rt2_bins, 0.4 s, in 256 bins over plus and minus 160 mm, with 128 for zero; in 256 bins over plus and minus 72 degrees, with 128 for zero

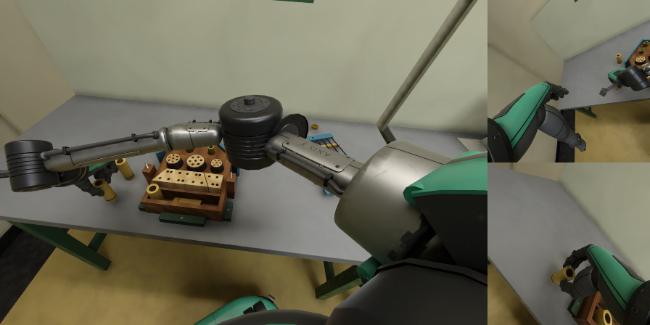R 530 131 80, 1 1 -100, 97 -24 1, 22, tips 16 29 124, 24 67 125, 6 66 124, -10 43 56, -22 42 51. L 410 331 397, 0 0 -100, -99 16 0, 96, tips 15 12 123, 21 -106 124, 4 -106 125, -13 -107 122, -28 -104 102. Base. Head -28 43. Camera 115 -39 505, 58 -34 -74, -46 -88 4

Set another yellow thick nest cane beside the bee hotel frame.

0 128 128 125 128 128 128 236 129 126 128 128 128 128 128 130 129 128 128 128 128 128 128 128 128 128 128 128 128 0 128 128 128 128 128 128 128 128 128 128 128 128 128 128 128 128 128 128 128 128
